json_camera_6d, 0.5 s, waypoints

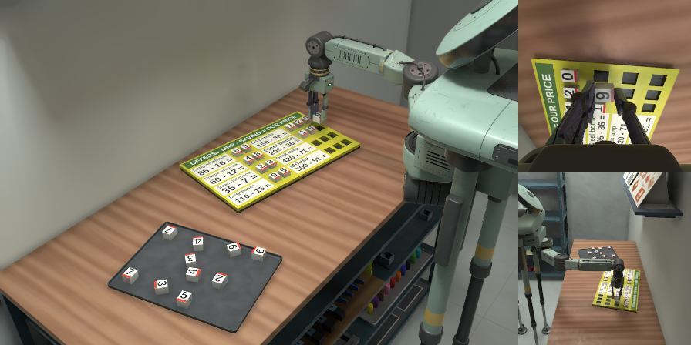R 200 -198 1920, 4 83 56, 69 39 -61, 30. Base. Camera 1025, -4 -82 -57
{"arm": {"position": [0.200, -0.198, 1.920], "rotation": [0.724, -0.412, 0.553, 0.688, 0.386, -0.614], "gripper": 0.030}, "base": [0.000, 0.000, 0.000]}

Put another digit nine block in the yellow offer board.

{"arm": {"position": [0.205, -0.191, 1.945], "rotation": [0.770, -0.389, 0.506, 0.637, 0.415, -0.650], "gripper": 0.025}, "base": [-0.001, 0.000, 0.000]}
